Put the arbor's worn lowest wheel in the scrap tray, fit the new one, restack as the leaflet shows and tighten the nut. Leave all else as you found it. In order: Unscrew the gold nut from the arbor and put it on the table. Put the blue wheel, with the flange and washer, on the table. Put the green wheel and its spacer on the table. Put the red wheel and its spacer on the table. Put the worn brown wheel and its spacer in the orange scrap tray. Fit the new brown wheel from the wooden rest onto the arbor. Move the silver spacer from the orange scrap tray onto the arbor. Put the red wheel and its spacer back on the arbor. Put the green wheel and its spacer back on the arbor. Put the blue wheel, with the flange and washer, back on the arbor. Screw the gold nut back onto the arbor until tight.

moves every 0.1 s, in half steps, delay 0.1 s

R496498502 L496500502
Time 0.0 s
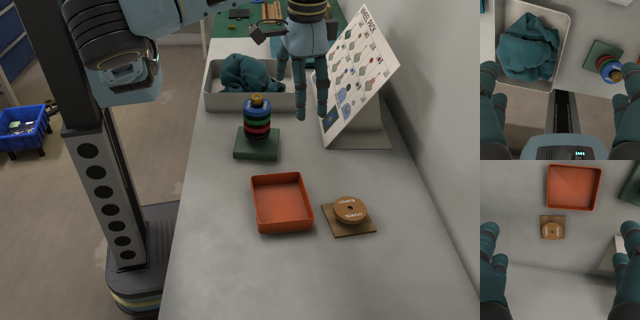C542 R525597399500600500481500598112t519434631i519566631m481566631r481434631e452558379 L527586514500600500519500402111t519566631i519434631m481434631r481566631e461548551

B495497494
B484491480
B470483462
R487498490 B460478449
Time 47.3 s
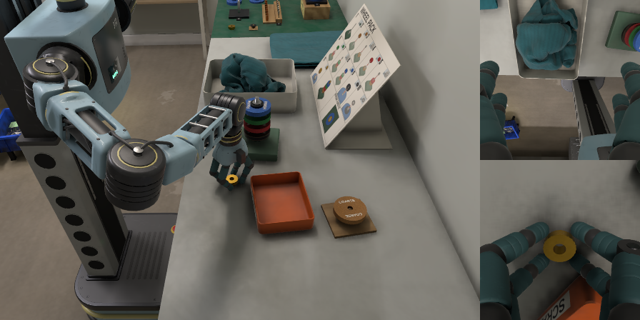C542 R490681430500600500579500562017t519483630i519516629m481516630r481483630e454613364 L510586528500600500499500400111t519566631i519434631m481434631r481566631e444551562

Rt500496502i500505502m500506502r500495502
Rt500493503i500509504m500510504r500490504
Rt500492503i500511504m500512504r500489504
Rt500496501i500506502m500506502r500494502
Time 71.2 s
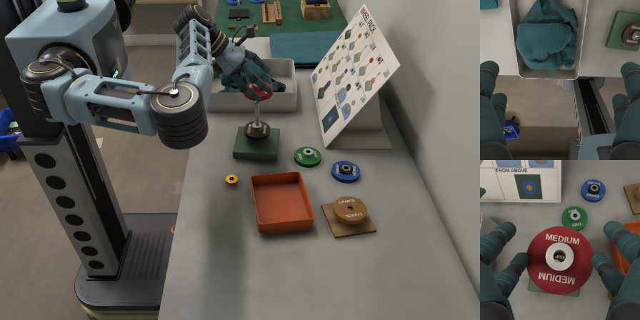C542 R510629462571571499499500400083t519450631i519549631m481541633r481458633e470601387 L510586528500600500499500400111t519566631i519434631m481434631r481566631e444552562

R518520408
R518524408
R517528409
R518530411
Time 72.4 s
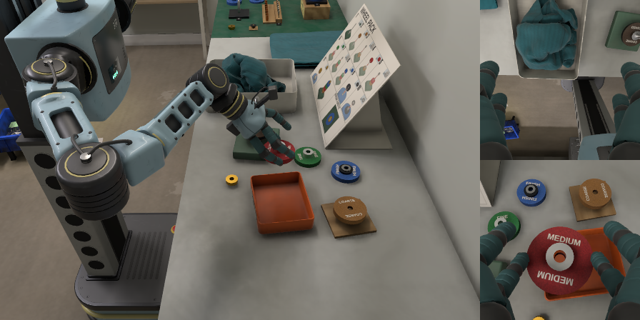C542 R521644417571571499499500400083t519450631i519549631m481541633r481459633e441606353 L510586528500600500499500400111t519566631i519434631m481434631r481566631e444552562

R517538415
R517538415
R515538415
R516540417
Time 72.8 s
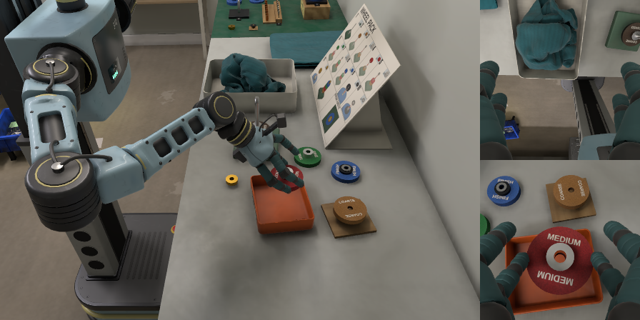C542 R524651402571571499499500400083t519450631i519549631m481541633r481459633e432606348 L510586528500600500499500400111t519566631i519434631m481434631r481566631e444552562

R516542417
R516542417
R516542417
R515542418498502499500
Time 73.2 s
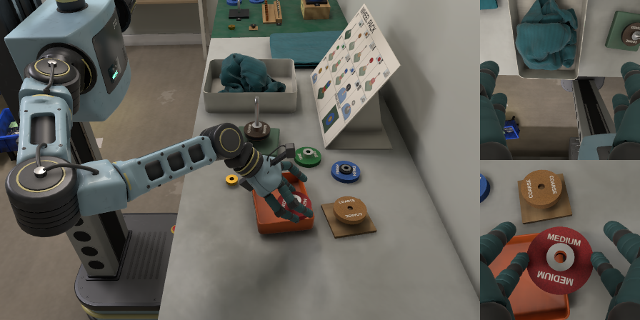C542 R527658388571571499499500400083t519450631i519550631m481541633r481459633e426606346 L510586528500600500499500400111t519566631i519434631m481434631r481566631e444552562

R515544421
R515548421
R515550425
R510552437
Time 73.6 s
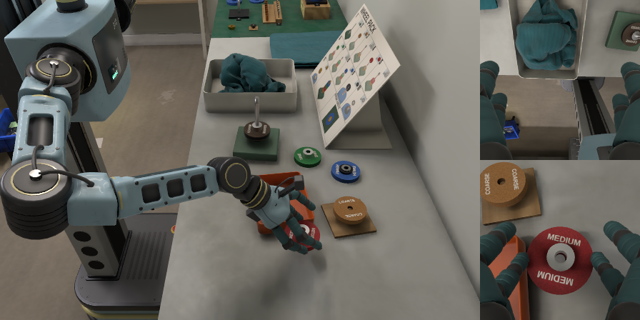C542 R531666374571571499498500400083t519450631i519549631m481541633r481459633e424607346 L510586528500600500499500400111t519566631i519434631m481434631r481566631e444552562

R507550455
R504542475e516506505
R500530490
R498516499
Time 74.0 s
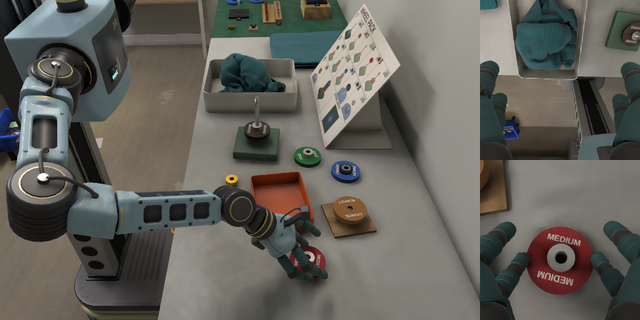C542 R533675365571571499498500400083t519450631i519549631m481541633r481459633e425608346 L510586528500600500499500400111t519566631i519434631m481434631r481566631e444552562

hold
hold
hold
hold
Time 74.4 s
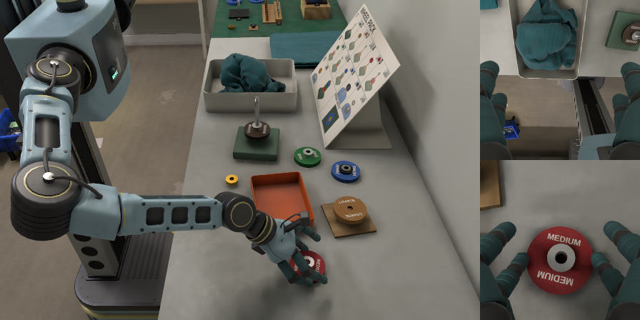C542 R533677364571571498498500400083t519450631i519549631m481541633r481459633e425608346 L510586528500600500499500400111t519566631i519434631m481434631r481566631e444551562

hold
R499498504
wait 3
Rm500492500r500508500
Rm500497500r500503500
Rt500499500i500501500m500501500r500499500
R499496502t500498500i500503500m500502500r500498500
Rr500498500
Ri500502500
hold
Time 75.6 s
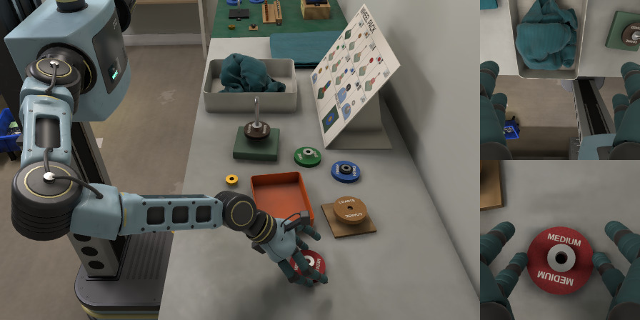C542 R533677365571571498498500400086t519449631i519552631m481543633r481457633e426608347 L510586528500600500499500400111t519566631i519434631m481434631r481566631e444552562

hold
R499484502t500503500i500496500m500504498r500497498
R496468505t500510501i500484501m500492499r500509499
R494452518t500504501i500493501m500500499r500500499
R488446539t500499500i500502500m500506499r500494499
